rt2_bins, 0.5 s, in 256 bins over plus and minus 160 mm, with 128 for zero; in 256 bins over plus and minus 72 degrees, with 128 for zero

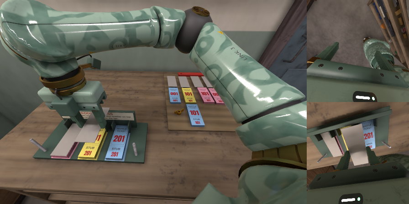R 460 -36 132, 0 -2 -100, -63 -77 2, 49. L 320 404 58, 0 0 -100, 0 -100 0, 110. Base. Head -37 41. Camera 200 -50 384, 60 -45 -66, -60 -80 0

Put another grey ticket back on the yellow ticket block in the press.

0 136 148 89 128 128 128 152 128 128 128 128 128 128 0 128 128 128 128 128
